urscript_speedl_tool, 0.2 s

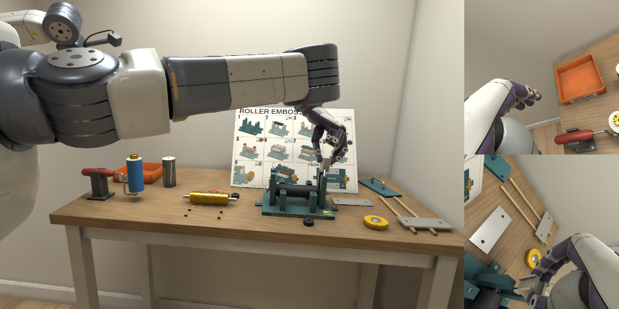R 262 188 726, -15 92 -35, 98 9 -18, 16, tips 15 30 124, 23 60 125, 7 61 125, -10 43 56, -22 42 51. L -376 59 760, 0 100 0, 16 0 -99, 96, tips 15 12 123, 21 -106 124, 4 -106 125, -13 -107 122, -28 -104 102. Base. Camera 335, 0 24 97, 100 -1 0

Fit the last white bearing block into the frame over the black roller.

speedl(in_tool([0.007, 0.005, 0.026, 0.05, 0.01, -0.02]), a=5) # right
rq_move(253) # right
set_thumb([0.000, 0.000, 0.000]) # right
set_index([0.000, 0.000, 0.000]) # right
set_middle([0.000, 0.000, 0.000]) # right
set_ring([0.000, 0.000, 0.000]) # right
set_little([0.000, 0.000, 0.000]) # right
speedl(in_tool([0.000, 0.000, 0.000, 0.00, 0.00, 0.00]), a=5) # left
rq_move(0) # left
set_thumb([0.000, 0.000, 0.000]) # left
set_index([0.000, 0.000, 0.000]) # left
set_middle([0.000, 0.000, 0.000]) # left
set_ring([0.000, 0.000, 0.000]) # left
set_little([0.000, 0.000, 0.000]) # left
set_base([0.000, 0.000, 0.00])
